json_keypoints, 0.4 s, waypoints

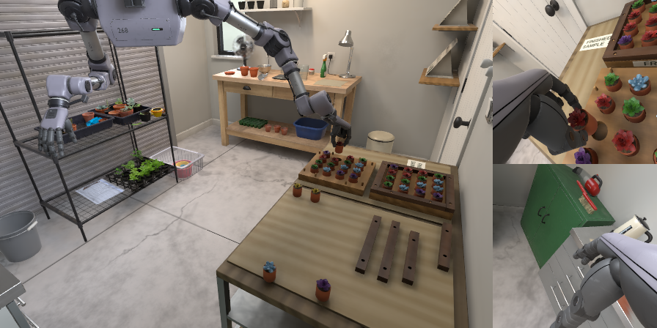R 259 -290 214, 0 0 -100, 100 0 0, 96, tips 15 -12 123, 26 105 124, 5 106 125, -16 106 122, -40 102 103. L 109 775 109, 0 0 -100, 26 -97 0, 17, tips 14 -24 124, 22 -67 125, 5 -45 62, -12 -43 56, -28 -40 50. Base. Camera 1235 317 622, -88 4 -46, 5 100 -2
{"right": {"points": [259.5, -289.7, 334.3, 201.2, -290.3, 214.5, 317.2, -290.2, 214.2], "thumb": [15.0, -12.1, 123.1], "index": [25.9, 105.4, 124.4], "middle": [5.0, 106.3, 125.3], "ring": [-16.1, 106.2, 121.7], "little": [-39.7, 102.0, 103.2]}, "left": {"points": [109.1, 774.9, 229.4, 114.0, 756.9, 109.4, 104.4, 792.6, 109.4], "thumb": [14.1, -24.3, 123.7], "index": [22.3, -67.2, 125.1], "middle": [5.0, -45.3, 62.5], "ring": [-11.8, -42.6, 55.6], "little": [-27.8, -40.3, 50.4]}, "base": [0.0, 0.0, 0.000]}

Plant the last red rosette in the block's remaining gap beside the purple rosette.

{"right": {"points": [259.5, -289.6, 334.4, 201.3, -290.2, 214.5, 317.3, -290.2, 214.2]}, "left": {"points": [110.7, 776.1, 200.6, 113.6, 765.6, 80.6, 107.9, 786.5, 80.6], "thumb": [16.7, -34.4, 121.6], "index": [21.3, -57.8, 122.7], "middle": [5.0, -45.4, 62.4], "ring": [-11.6, -42.7, 55.5], "little": [-27.4, -39.6, 51.0]}}
